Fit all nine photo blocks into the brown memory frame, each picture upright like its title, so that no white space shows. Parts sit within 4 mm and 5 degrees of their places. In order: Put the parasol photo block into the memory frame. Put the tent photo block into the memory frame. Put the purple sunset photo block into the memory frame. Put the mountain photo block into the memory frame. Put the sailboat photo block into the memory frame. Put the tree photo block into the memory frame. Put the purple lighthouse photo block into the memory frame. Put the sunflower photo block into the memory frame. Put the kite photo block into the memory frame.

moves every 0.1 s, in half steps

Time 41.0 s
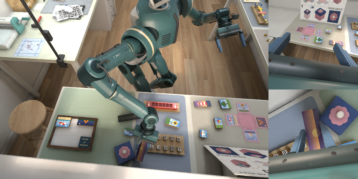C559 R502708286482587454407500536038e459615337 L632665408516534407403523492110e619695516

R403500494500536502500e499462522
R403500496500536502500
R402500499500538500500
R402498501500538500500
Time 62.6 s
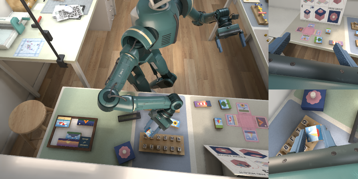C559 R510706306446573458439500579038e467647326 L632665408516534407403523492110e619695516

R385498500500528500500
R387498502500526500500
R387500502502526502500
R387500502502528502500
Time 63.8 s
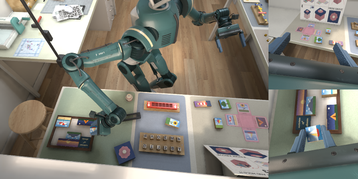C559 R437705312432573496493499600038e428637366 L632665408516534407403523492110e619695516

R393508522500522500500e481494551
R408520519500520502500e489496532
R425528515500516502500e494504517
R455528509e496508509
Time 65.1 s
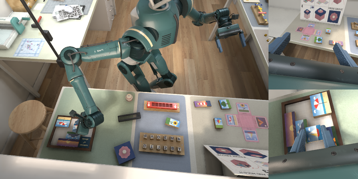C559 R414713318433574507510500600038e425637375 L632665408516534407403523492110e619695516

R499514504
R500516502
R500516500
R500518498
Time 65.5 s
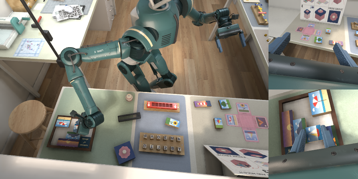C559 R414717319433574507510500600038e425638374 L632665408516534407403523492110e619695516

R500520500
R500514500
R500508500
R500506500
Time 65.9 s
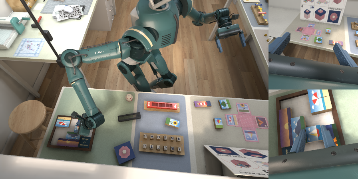C559 R414720319433574507510500600038e426639373 L632665408516534407403523492110e619695516

hold
hold
hold
R500500500500500500510
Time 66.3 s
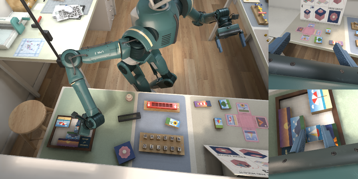C559 R414720319433574507510500600039e426639373 L632665408516534407403523492110e619695516

R500500500500500500508
hold
hold
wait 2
R506482499
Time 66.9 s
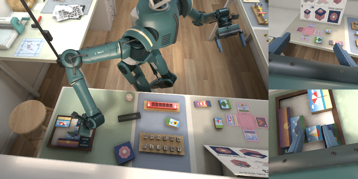C559 R414720319433574507510500600046e426639373 L632665408516534407403523492110e619695516

R516462499500498500500e494492517
R543448501499492496500
R569450501499486494524
R591466503502482492500
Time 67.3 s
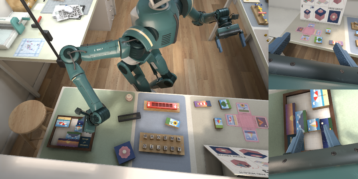C559 R425710318435576501502501600056e425637376 L632665408516534407403523491110e619695516

R605482504502478490500
R609494505500476490500e507514477
R611500507500476490500
R611502507502476490500
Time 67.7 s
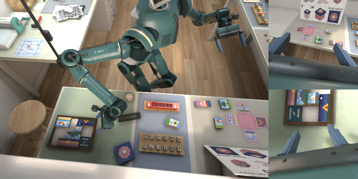C559 R449708320442581490484501599070e426638371 L632665408516534407403523491110e619695516

R612502510504478491500
R612502512504478489500
R610502511503476488500
R610502513503476488500e540522435
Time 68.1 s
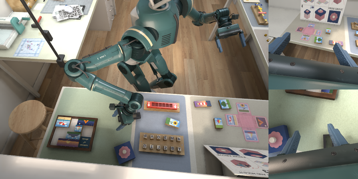C559 R473708322451585482467501595070e432641358 L632665408516534407403523491110e619695516

R611502516504476491500
R611502518506474491500
R611502518506474489500
R612502520506476489500
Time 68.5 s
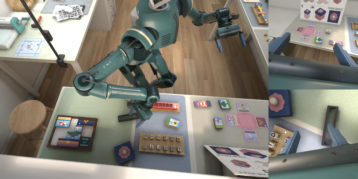C559 R497709325461589477450500587070e444644342 L632665408516534407403523491110e619695516

R610502520506476489500
R610502520506476491500
R610502521506476491500
R611502524508474491500e597502449
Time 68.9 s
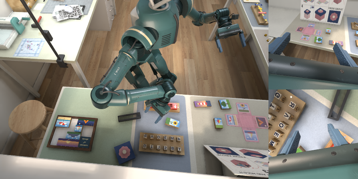C559 R521709329471592475435500576070e463646328 L632665408516534408403523491110e619695516

R610502523508474491500e599496458
R610500523508474491500
R609500525510474492500
R609502525510476492500
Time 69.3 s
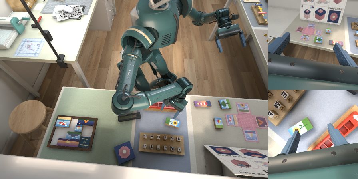C559 R545709334481595477422499562070e484646320 L632665408516534408403523491110e619695516

R609502525510476492500
R609502527510474492500
R609500527509474494500
R609500525509474494500e589496507
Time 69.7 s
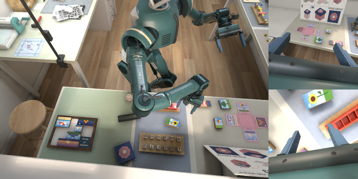C559 R569709340489598481411499546070e505647319 L632665408516534408403523491110e619695516

R607500525509476494500
R607500525509476494500
R607502525511474496500
R607502525511474496500
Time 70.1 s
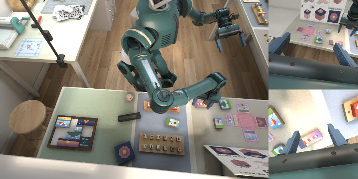C559 R592709344495599487404499529070e524647322 L632665408516534407403523491110e620695516

R607502525509476496500
R608502523509476496500
R608502523511476498500
R606506523511476498500
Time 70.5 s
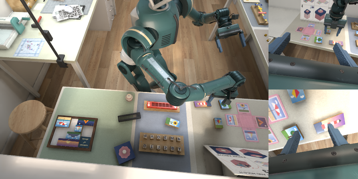C559 R615710349498600494401499511070e542649331 L632665408516534408403523491110e620695516

R604510520511476498500
R588524517509480498500
R571534513507484497500
R543536507502490498500
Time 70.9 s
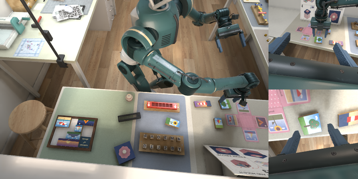C559 R633715353500600500400500497070e558653346 L632665408516534408403523491110e620695516

R518528500
R505516497
R498506498500500498500
R498502500
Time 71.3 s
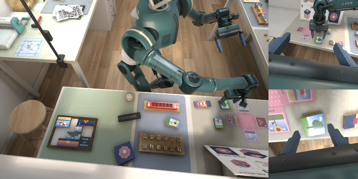C559 R634718353500600500400500496070e560655349 L632665408516534407403523491110e620695516

hold
R500502498
R498510498
R496518499500502502500
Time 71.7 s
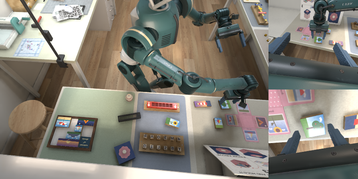C559 R634719352500600500400500497070e560655348 L632665408516534407403523491110e620695516

R496522499
R498522500
R500516498
R500510500
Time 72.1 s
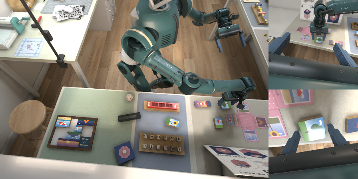C559 R634723352500600500400500497070e560657349 L632665408516534407403523492110e620695516

hold
hold
hold
R500500498498500500482
hold
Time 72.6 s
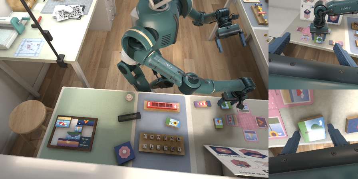C559 R634724352500600500400500497066e560658349 L632665408516534407403523491110e620695516

hold
hold
hold
R500500502502500500492
hold
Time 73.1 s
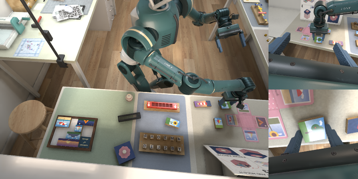C559 R634724352500600500400500497059e560658349 L632665408516534407403523492110e620695516

R500500500500500500500
hold
hold
R498478500
R490456498500498500500
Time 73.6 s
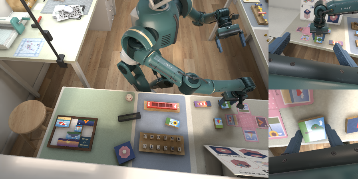C559 R634722352500600500400500497059e560657349 L632665408516534407403523492110e620695516

R467438491500494500500
R444434486500488500500
R418448480500484500500
R400470479502480500500
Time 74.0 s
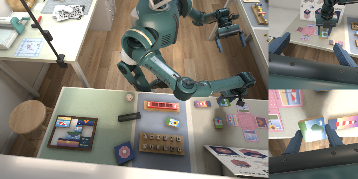C559 R622710350500600499401500489059e549650336 L632665408516534407403523492110e620695516

R392488477502478502500
R390498479502478502500
R390502479502478502500
R390502477502478502500e398490460
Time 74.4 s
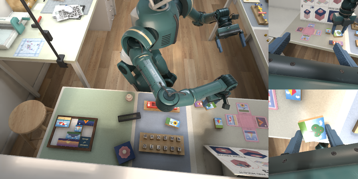C559 R599708346501600499404500474059e528649324 L632665408516534407403523492110e620695516

R390500477500476502500
R390500477500476500500
R389502476502478502500
R389502476502478502500
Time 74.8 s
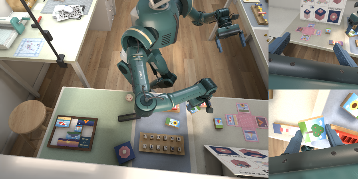C559 R575708341501600499409500458059e504648319 L632665408516534407403523492110e619695516

R388502478500478502500
R388502478500478502500
R390500479502478502500
R390500477502478502500
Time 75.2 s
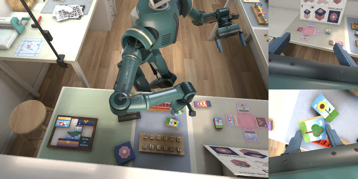C559 R552708337501600499418500443059e479647321 L632665408516534407403523492110e619695516

R390500477500478502500
R390500479500478500500
R390500479500478500500
R390500479500478502500
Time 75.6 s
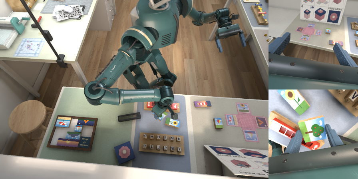C559 R528708332501600499428500431059e453644334 L632665408516534407403523492110e619695516

R390500477500478502500e404490584
R390500479502478502500e411496591
R390500479502478500500e424492596
R392500479500478502500e434486596
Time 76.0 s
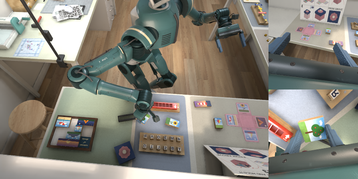C559 R504708328501600500440500420059e435642354 L632665408516534407403523492110e619694516

R392500479500476502500e447486593
R392500479502476502500e459488585
R390500479502478500500e471488578
R390500479500478500500e476492575
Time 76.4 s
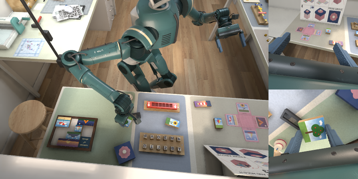C559 R481708324501600500454500411059e426639373 L632665408516534407403523492110e619695516

R392498479500478500500e482494566
R392498479500478502500e489494551
R392500479500478502500e494496540
R390500480500478502500e495500532
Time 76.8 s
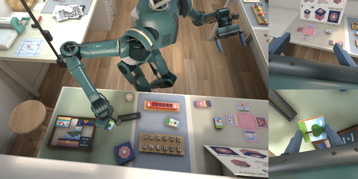C559 R457708319501600499469500405059e423639385 L632665408516534407403523492110e619695516

R392502481500478500500e497502522
R394506479500478500500e497508514
R406516482500480502500
R423524486500482502500
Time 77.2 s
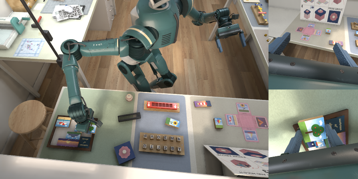C559 R435710316501600499484499401059e422640388 L632664408516534407403523492110e619694516

R453528490
R478522495500496500500
R492512498500498500500
R498504500
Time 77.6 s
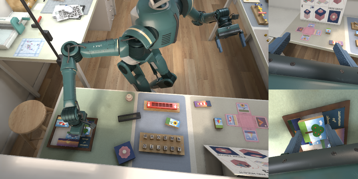C559 R428714315501600499490500401059e422642387 L632665408516534407403523492110e619694516

hold
hold
R500508500498500500500
R500516500496500499500
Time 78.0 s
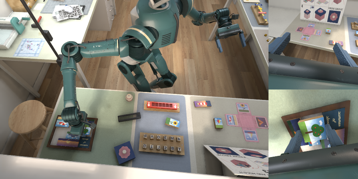C559 R428716314501600498490498401059e422642387 L632665408516534407403523492110e619694516

R500518500
R500516500
R500522500e500516498
R500526500
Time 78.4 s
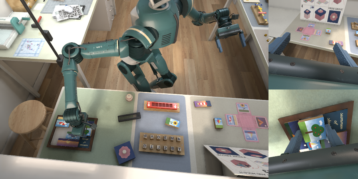C559 R428720315501600498490498401059e422644387 L632665408516534407403523491110e619695516

R500522500
R500512500
R500506500
R500504500
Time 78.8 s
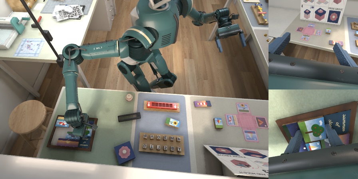C559 R428723314501600498490498401059e422646387 L632665408516534407403523491110e619695516

hold
hold
R500502500500500500510
R500502500500500500508
hold
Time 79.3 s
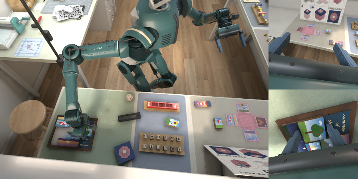C559 R428723314502600498490498401066e422646387 L632665408516534407403523491110e619695516

hold
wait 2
R504482501
R514462501
R539446500
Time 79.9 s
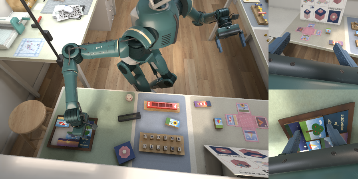C559 R429719314502600498490498401067e422644387 L632665408516534407403523492110e619695516

R567444502500500500484e500482498
R589460503500498500500
R601480505
R607494507500498500500
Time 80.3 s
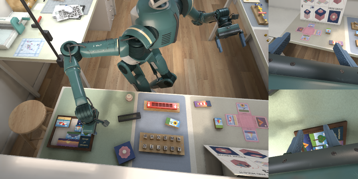C559 R447710315501600498490498400051e423640385 L632665408516534407403523491110e618694517

R609498507500498500500e509502459
R609500509e510506455
R606500512502498500500e514504446
R608500513500496500500e517502440
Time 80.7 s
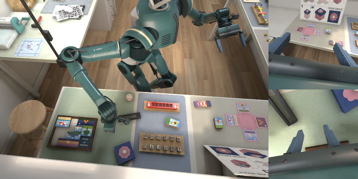C559 R470710317501600498492498400051e425640375 L632665408516534407403523491110e619695516

R607502515e524508434
R607502517500498498500e529512431
R606500519
R606498519500498500500
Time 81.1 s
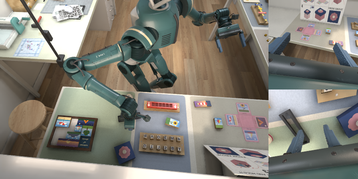C559 R493710320501600498494498400051e431642360 L632665408516534407403523491110e619695516

R606500521500498500500
R608502523500498498500
R607500525500498498500
R605500527500498500500
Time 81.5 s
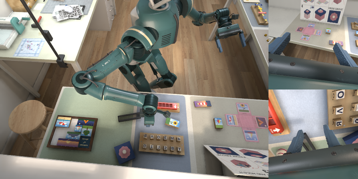C559 R517710325501600499495499400051e444643341 L632665408516534407403523491110e619695516

R605500527500498500500
R604500528500496498500
R604500530
R604500532500498500500e607504447
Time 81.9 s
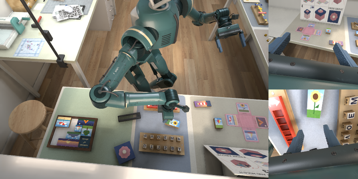C559 R542710331501600499497499400051e471646324 L632665408516534408403523491110e619695516

R603500534500498500500
R603498534
R602500538502498500500
R602500538
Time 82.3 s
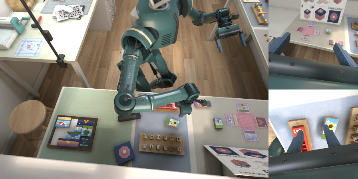C559 R561710338500600500498499400051e490647319 L632665408516534408403523491110e619695516

R600500540500496498500
R599500542e609502507
R599500544500498498500e609498515
R599504546500498500500
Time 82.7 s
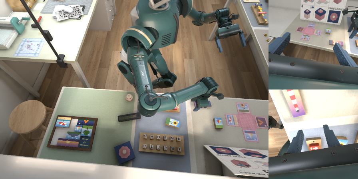C559 R583710346500600500500500400051e514648320 L632665408516534408403523491110e619694516

R593512544500496500500
R578526539
R559538531
R533538517
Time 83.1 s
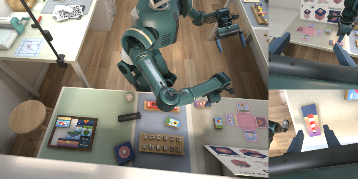C559 R600715354499600500502500400051e533651326 L632665408516534407403523491110e619695516

R513530507
R504516501
hold
hold
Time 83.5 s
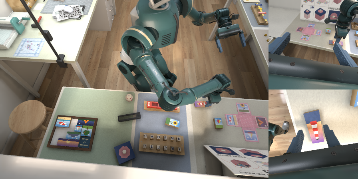C559 R602719355500600500502500400051e534653327 L632665408516534407403523491110e619694516

hold
R499510496500498498500
R497522493
R497526493
R498522498
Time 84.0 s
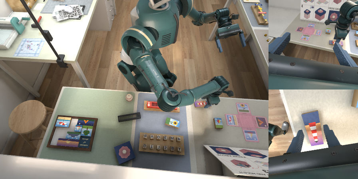C559 R602723354500600500503500400051e534655327 L632665408516534407403523492110e619695516

R500516500
R500510500
hold
R500502500
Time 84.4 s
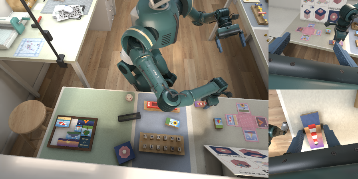C559 R602725354500600500503500400051e534656327 L632665408516534407403523492110e619694516

R500500500500500500482
hold
R500500500
hold
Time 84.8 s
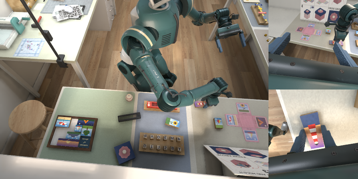C559 R602725354500600500503500400039e534656327 L632665408516534407403523492110e619694516

hold
R500500500500500500492
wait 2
R498480498500502500500
R495458495500506500500
R485438484500516500500
